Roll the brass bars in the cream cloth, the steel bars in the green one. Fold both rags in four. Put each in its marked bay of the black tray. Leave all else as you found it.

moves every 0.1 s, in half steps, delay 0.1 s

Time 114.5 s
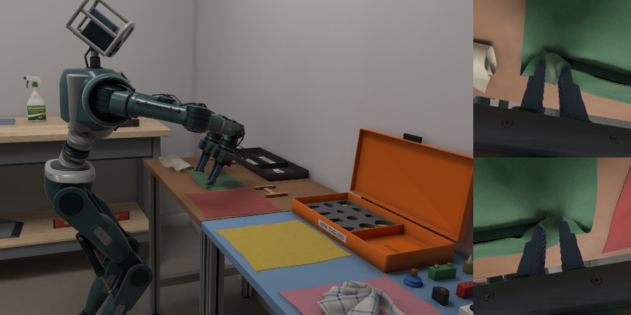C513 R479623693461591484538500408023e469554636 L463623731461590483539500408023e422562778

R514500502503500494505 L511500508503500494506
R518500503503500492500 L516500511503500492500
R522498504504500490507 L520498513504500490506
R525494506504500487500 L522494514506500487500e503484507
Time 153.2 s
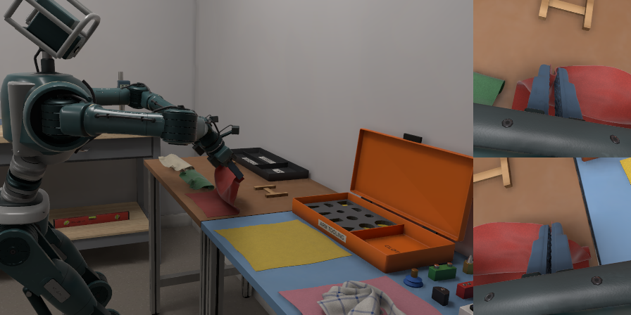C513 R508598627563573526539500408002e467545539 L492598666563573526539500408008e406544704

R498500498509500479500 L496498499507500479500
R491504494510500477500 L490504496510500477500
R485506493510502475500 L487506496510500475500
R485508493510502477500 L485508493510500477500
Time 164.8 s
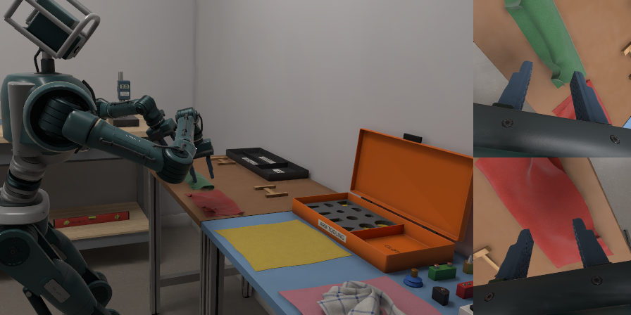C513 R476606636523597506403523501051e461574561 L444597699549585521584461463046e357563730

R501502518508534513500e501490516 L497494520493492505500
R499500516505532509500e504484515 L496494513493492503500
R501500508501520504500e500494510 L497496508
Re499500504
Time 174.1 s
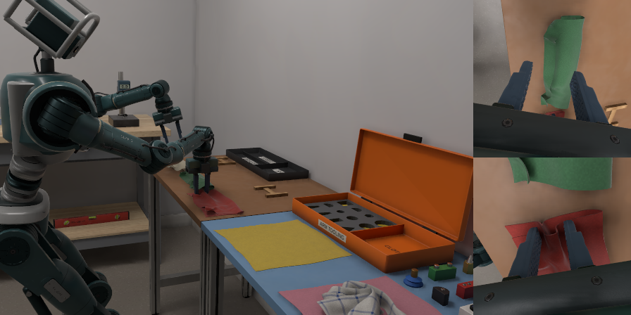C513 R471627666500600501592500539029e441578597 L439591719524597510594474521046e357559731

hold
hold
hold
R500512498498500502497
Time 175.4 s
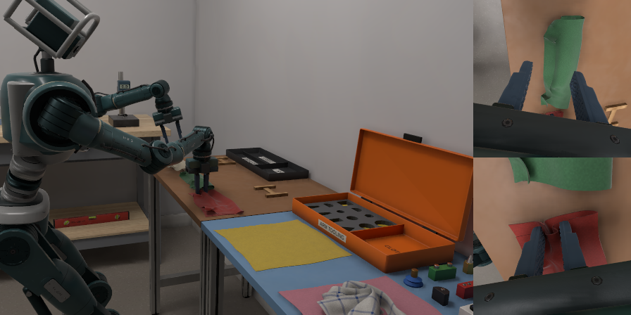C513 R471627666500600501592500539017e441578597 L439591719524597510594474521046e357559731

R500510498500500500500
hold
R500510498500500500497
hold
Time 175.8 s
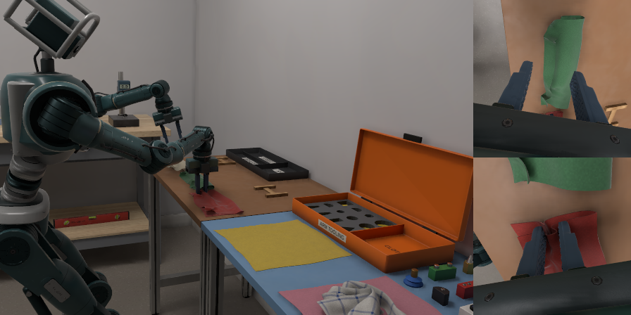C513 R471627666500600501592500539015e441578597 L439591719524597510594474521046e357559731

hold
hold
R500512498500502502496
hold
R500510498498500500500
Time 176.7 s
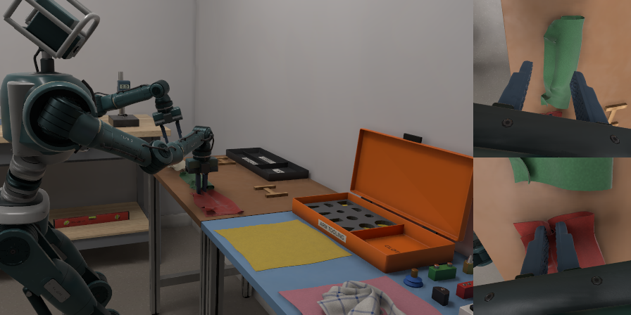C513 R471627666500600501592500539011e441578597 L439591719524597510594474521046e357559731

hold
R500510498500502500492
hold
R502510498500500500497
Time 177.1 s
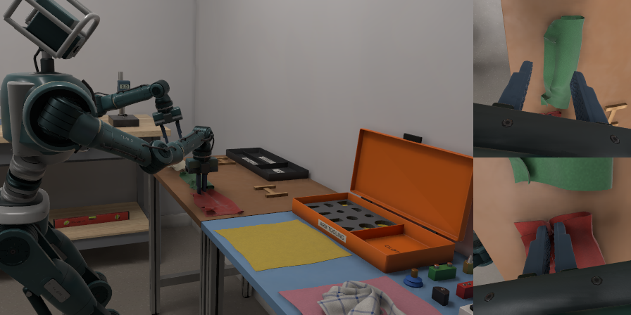C513 R471627666500600501592500539007e441578597 L439591719524597510594474521046e357559731

R502512498
hold
R500510498
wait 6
R503492494502502502500
R506482489504502503500
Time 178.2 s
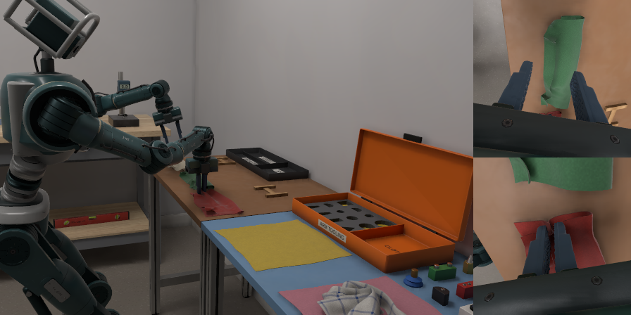C513 R471627666500600501592500539007e442579596 L439591719524597510594474521046e357559731

R508476489506500503500
R506470487506500503500
R509462481513502506500
R512458476521502509500
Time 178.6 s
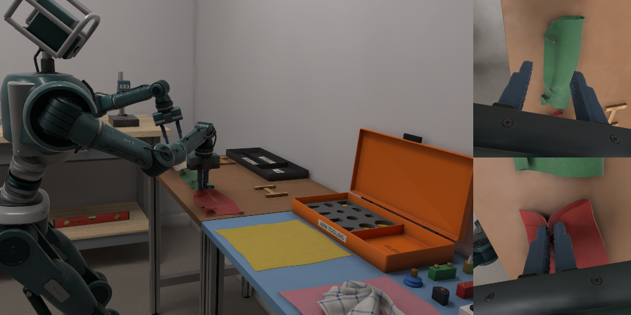C513 R472621664497600506592500538007e445581591 L439591719524597510594474521046e357559731

R512456474525500510500
R510458475525500510500
R510464475523500510500
R512468474525500510500
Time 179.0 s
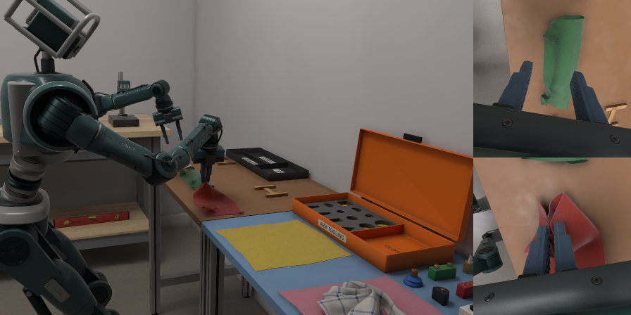C513 R475613659490597522593500538007e447585583 L439591719524597510594474521046e357559731

R512474474525500510500
R512478474525500510500
R510482475523500510500
R510482475523500510500
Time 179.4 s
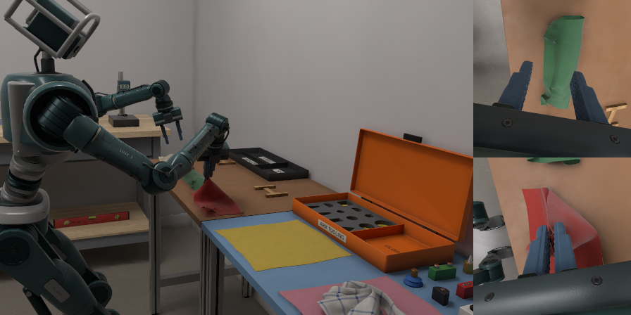C513 R478606652482589542592500538007e448590573 L439591719524597510594474521046e357559731

R512482476525500510500
R510484475525500510500e498516465
R510482475525500510500
R510486473525500510500
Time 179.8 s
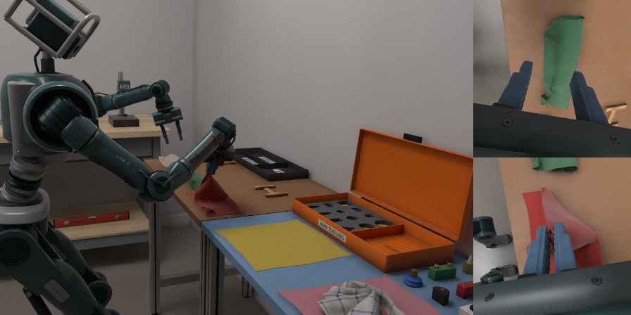C513 R480602647476578558592500538007e447594565 L439591719524597510594474521046e357559731

R513502472525500510500
R516520466523500510500
R514528464523500510500
R514530464525500510500
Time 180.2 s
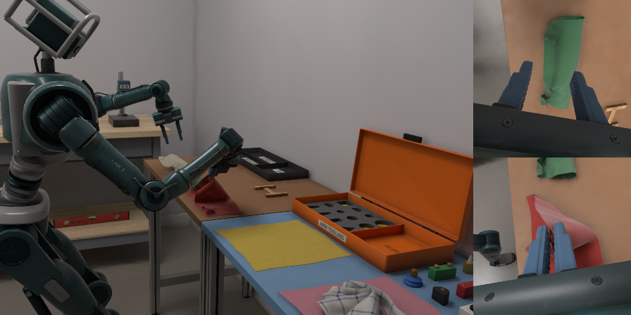C513 R483603640470563571592501538007e443599559 L439591719524597510594474521046e357559731

R514532464525500510500
R514532464523502510500
R513530468517502507500
R513528472512500504500
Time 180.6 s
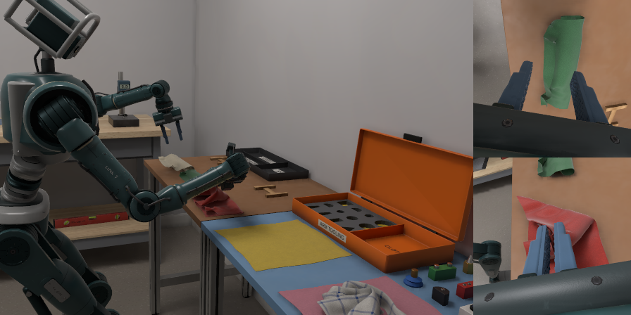C513 R486610632466547582593501538007e439604554 L439591719524597510594474521046e357559731

R510526475508500503500
R510526477508500503500
R510526477510500504500
R510526475510500504500
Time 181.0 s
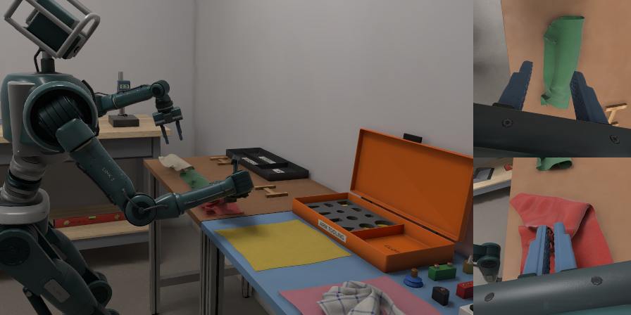C513 R488616626465540585592500538007e438604552 L439591719524597510594474521046e357559731

R508526475508500503500
R508524477508500503500
R507516485
hold
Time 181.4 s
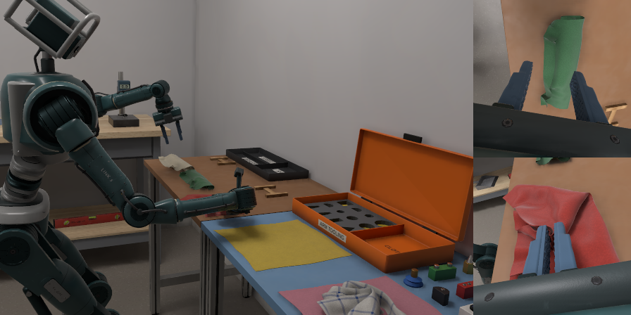C513 R490621621464533587592500538007e438604551 L439591719524597510594474521046e357559731

hold
hold
L512512465501502492492
L525524431503504482486
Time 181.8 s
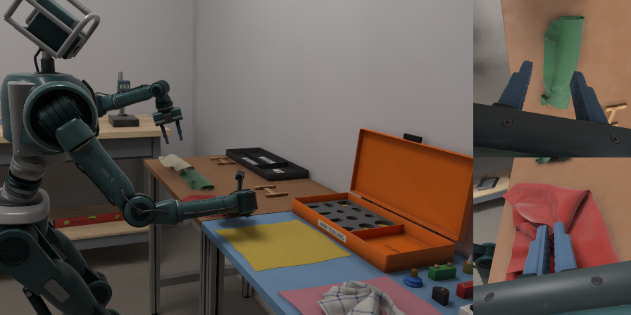C513 R491622621464533587592500538007e438604551 L439591718525596510594473521044e357559731

L527528419501504480500
L527526419501504480493
L527528419501504480500
L527528419501504480493
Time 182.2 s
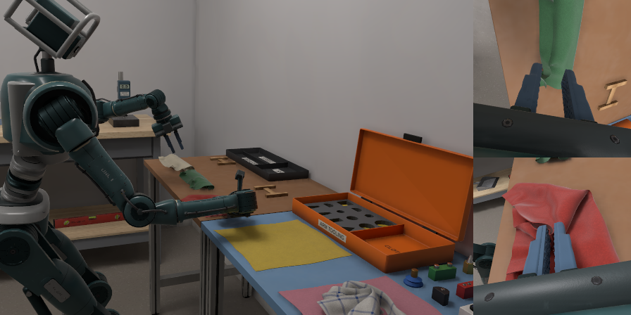C513 R491622621464534587592500538007e438604551 L446598698541590511589457517025e361566728

L527526419502504478500
L527526419502504478493
L527528419501504480500
L529526420501504480496
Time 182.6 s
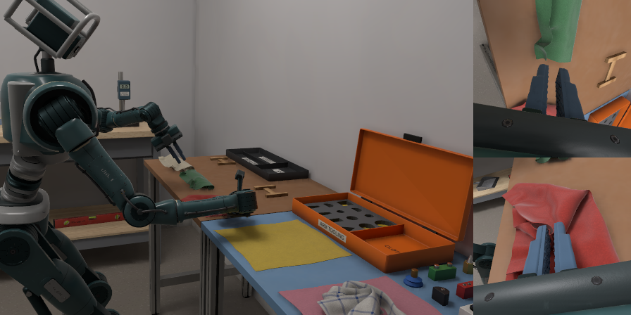C513 R491622621464534587592500538007e438604551 L452603682554583510582445514011e366573725

L527526421501504480500
L525526423502504478495
L524528427502506478500
L523528431503506480500
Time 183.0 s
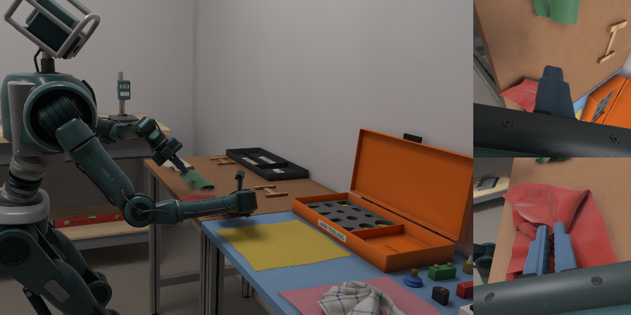C513 R491622621464534587592500538007e438604551 L459610663569572509572431510000e375585715

L522528437503508480500
L522530443501510480500
L518532452501510480500
L512532461501508484500
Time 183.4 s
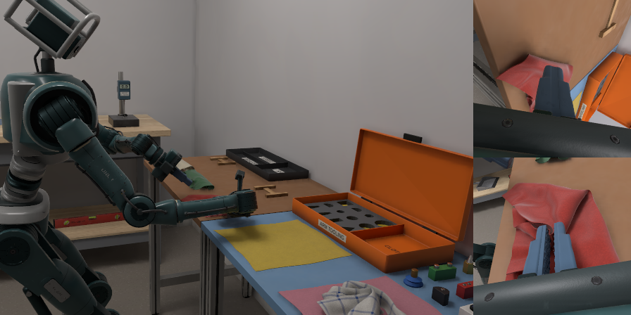C513 R491622621464534587592500538007e438604551 L463617650579561505561421504000e377592707

L508532475499504492500
L504530487501502496500
L501516496
L500506500
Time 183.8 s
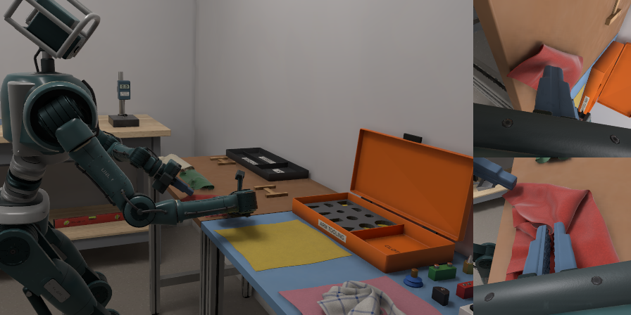C513 R491622621464534587592500538007e438604551 L465623646582557504557418502000e376596704

hold
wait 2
L500502500
L500504500
L498506500
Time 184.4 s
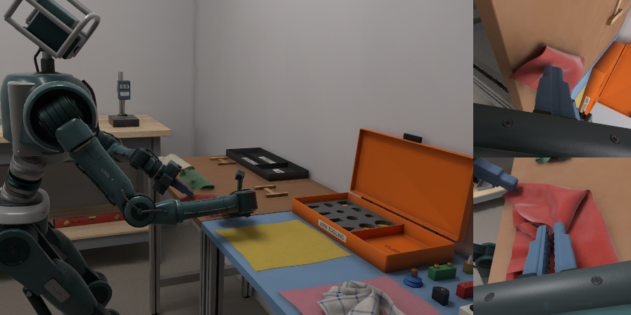C513 R491622621464534587592500538007e438604551 L465623646582557504557418502000e376596704

L498506500
L500506500
L500506500
L500506500
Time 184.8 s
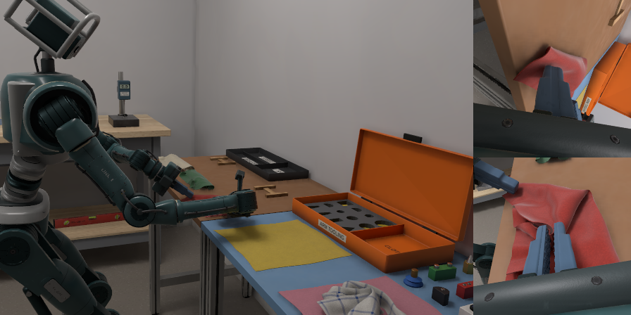C513 R491622621464534587592500538007e438604551 L464624646582557504557418502000e376596704

L500506500
L500506500
L500506500e504496503
L500506500
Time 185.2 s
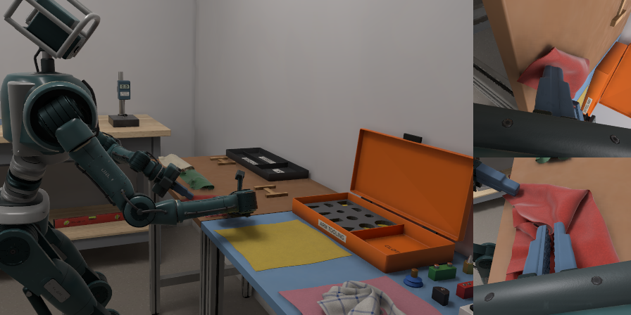C513 R491622621464534587592500538007e438604551 L464626646582557504557418502000e376596704

L500506500
L500506500
L498506500
L500500500
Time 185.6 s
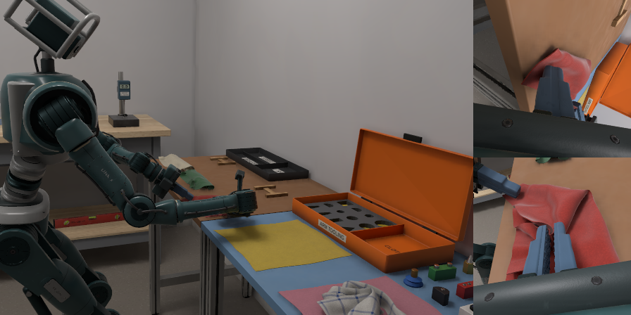C513 R491621621464534587592500538007e438604551 L464627646582557504557418502000e376596704

hold
hold
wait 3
L494500497
L491502492
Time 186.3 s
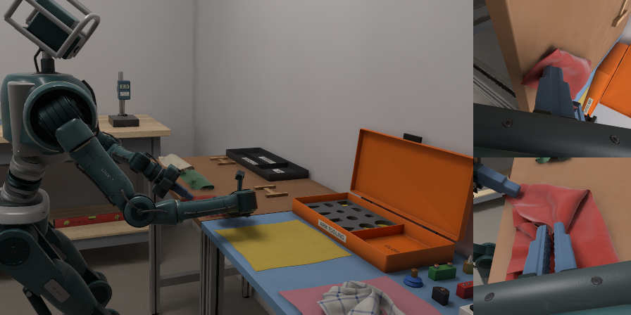C513 R491622621464534587592500538007e438604551 L464626646582557504557418502000e376596704

L489502492
L489502490498500502500
L489502492
L489502492
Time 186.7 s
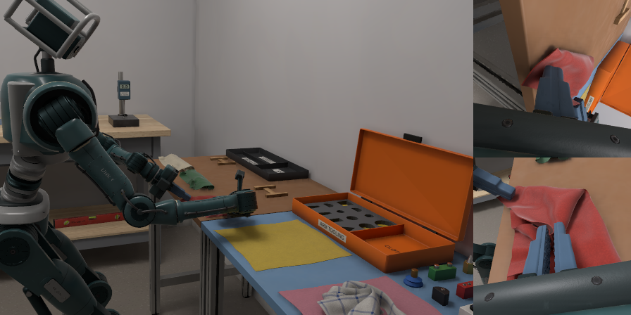C513 R491622621464534587592500538007e438604551 L462627644582558503557418503000e375597703

L489502492
L489502490
hold
hold
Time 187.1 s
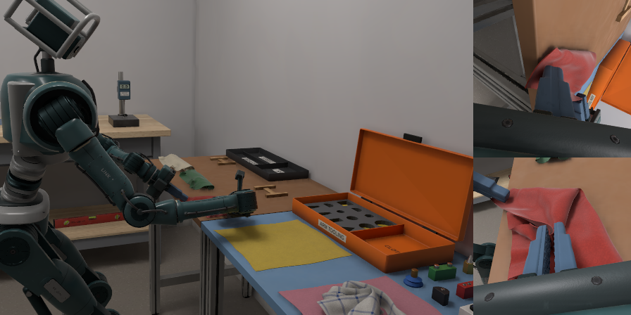C513 R491622621464534587592500538007e438604551 L460627642582558503557418503000e374598703

hold
L494492499
L486484500502500498510
L478482500502500488509
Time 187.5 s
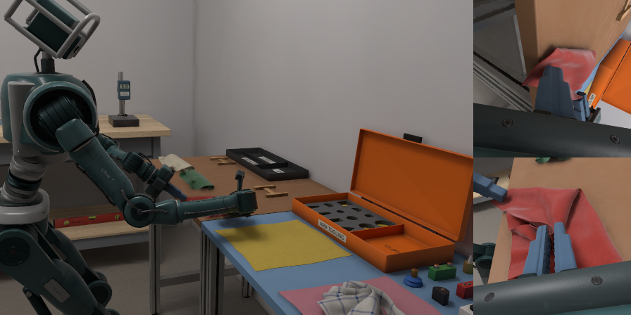C513 R491622621464533587592500538007e438604551 L458625642582557504557418503001e374598703

L467488501502500478518
L460492499501500472500
L456496497501500470514
L460500498501500470500
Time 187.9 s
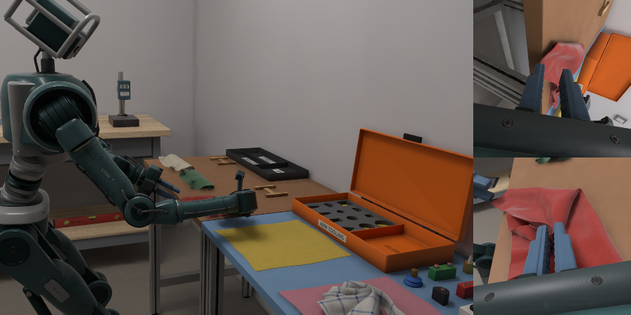C513 R491622621464533587592500538007e438604551 L450623642591540504540408502027e363601705

L466506498501500470504
L476514500503500472500
L484518499502500474505e477510494
L488522500502500476500e485508492
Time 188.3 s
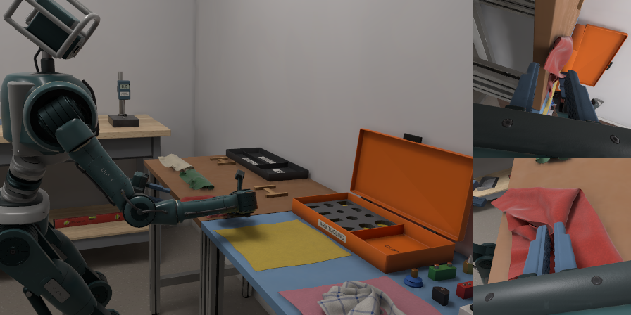C513 R491622621464533587592500538007e438604551 L444625642598520505520402501036e355604704

L490522500502500478500
L494514499500500486500
L498504500
hold
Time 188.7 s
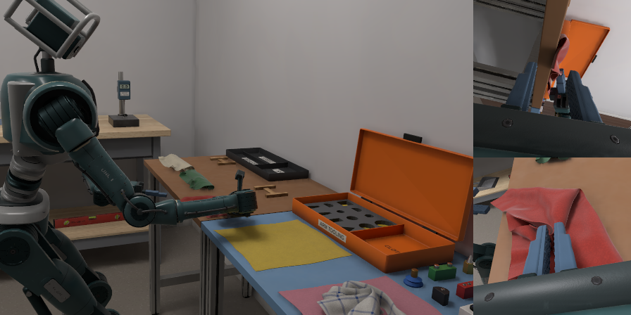C513 R491622621464534587592500538007e438604551 L442629642599509504509400500036e353605702

hold
L516498499
L533496497500500498500
L535496498
L531498497
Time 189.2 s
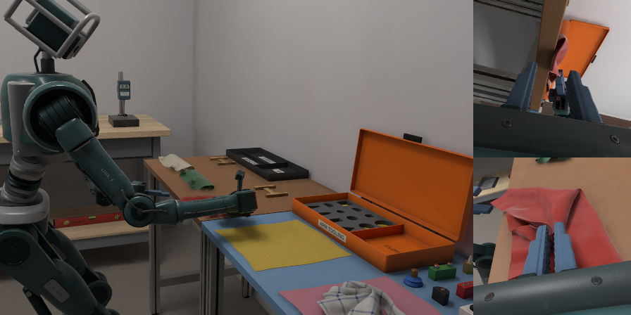C513 R491622621464534587592500538007e438604551 L447628641600508505508400500036e356606701

L529498499
L526500500
L524500500
L522500500
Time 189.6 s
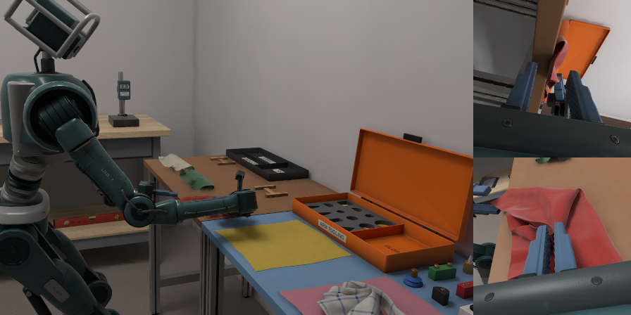C513 R491622621464534587592500538007e438604551 L453628641600508505508400500036e359606699

L514500502
hold
hold
L498500500500500500464
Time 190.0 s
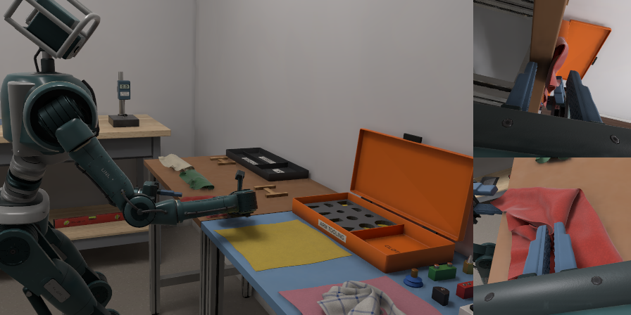C513 R491622621464534587592500538007e438604551 L456628641600508505508400500036e360606699

hold
hold
hold
hold
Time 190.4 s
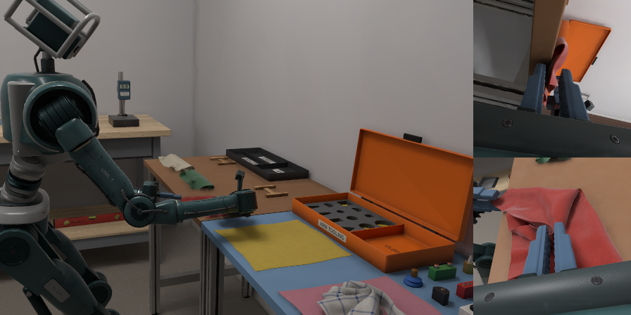C513 R491622621464534587592500538007e438604551 L455628641600508505508400500013e360606699

hold
hold
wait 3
R494488509496500499500 L500494500486498500500
R491476519492500497500 L500490500470498499500
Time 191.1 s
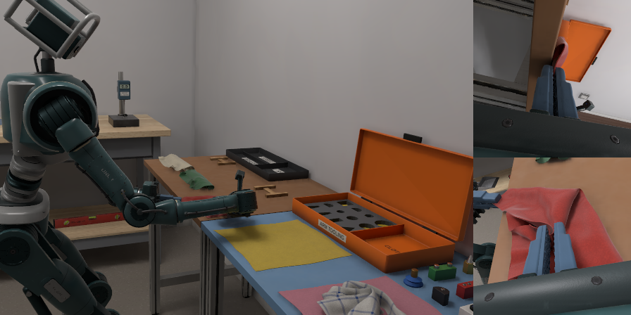C513 R490621621464534587592501538007e438604551 L455628641600508505508400501002e360606699

R488472524492500497500 L500488498466498498500e498500502
R488474522492500497500 L500488500468498499500
R488474522492500497500 L502486500468498499500
R488472522492500497500 L500486500466498498500
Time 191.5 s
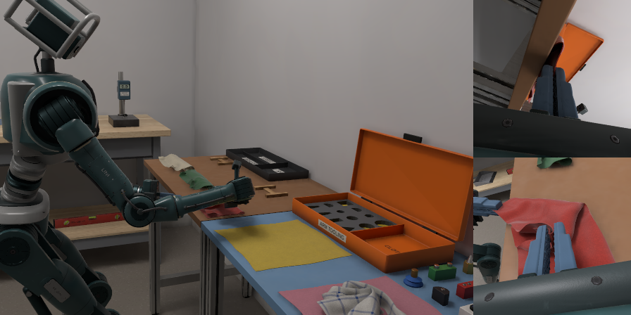C513 R488615626465540585592500538007e438604552 L455625641600509504507404527002e359607699

R488474522490500496500 L500488500466496498500
R489474520490500496500 L500488502466496498500
R491478519493498495500 L498490502468498499500
R491482519493498495500 L497492504468498499500
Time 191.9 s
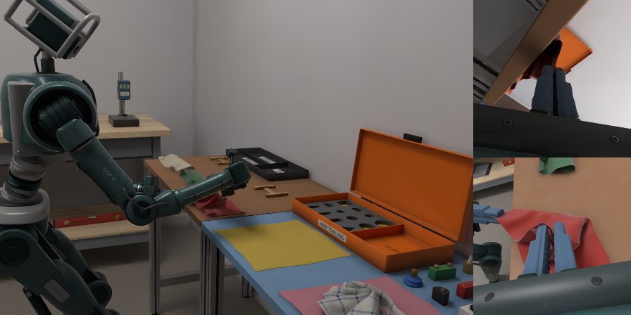C513 R485610631466547581592500538007e439603554 L455622641600509505505414551002e357608698

R491486517491500494500 L499494504466498498500
R491486517489500494500 L499492506466498498500e493500503
R491486517489500494500 L497492506468498499500e493500503
R491486517490498496500 L499494506468496499500e492502499
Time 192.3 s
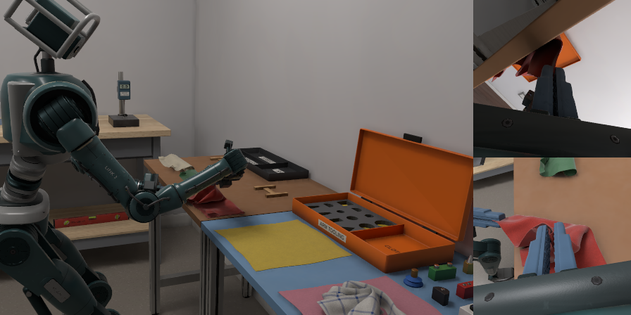C513 R483606635468555577592499539007e441602556 L455620642600509504503430571002e354608698

R492486515490498496500 L499494506468496499500
R491486517491500494500 L499492504466498498500
R491486517491500494500 L499494506466498498500
R491488517491500494500 L499494506468498499500
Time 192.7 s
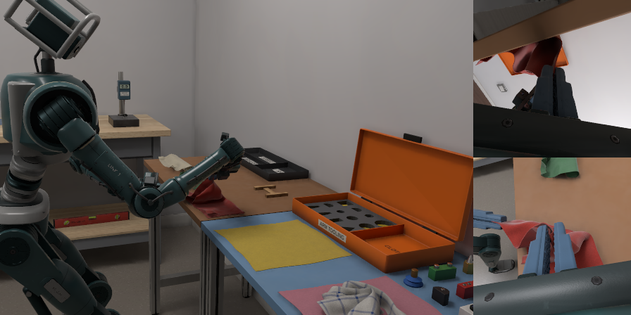C513 R481603638470562573592498540007e442600558 L455619644600509504500450587002e352609698

R493488515491500494500 L497494506468496499500
R492488515489498494500 L497494506466496498500
R492488515489498494500 L499496506466498498500
R493490515491500494500 L499496506466498498500e492498501
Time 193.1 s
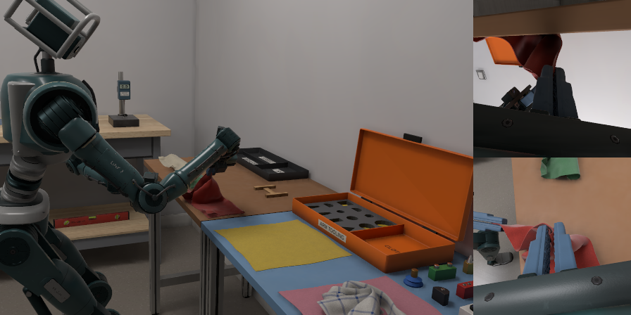C513 R480601641472568568591498540007e444598561 L454618645599509505498471596002e350609697

R494496513489498494500 L497498508468496499500
R494500513489496494500 L497502508468496499500
R496502513489498494500 L497504508466498498500
R496504512487498494500 L497504508466498498500
